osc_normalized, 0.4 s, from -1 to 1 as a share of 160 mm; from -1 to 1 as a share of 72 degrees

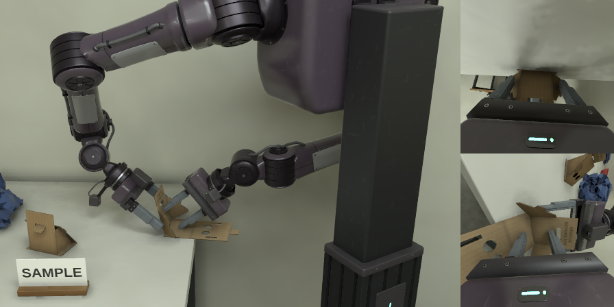R 285 238 34, 51 57 -64, 43 47 77, 44. L 305 260 33, -52 -58 -63, 75 -67 -1, 94. Base. Camera -831 787 660, 79 -49 -36, -53 -85 1

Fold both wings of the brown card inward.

[0.000, 0.000, 0.000, 0.000, 0.000, 0.000, 0.18, -0.064, -0.063, -0.043, 0.016, -0.013, -0.001, -0.71, 0.000, 0.000, 0.000]
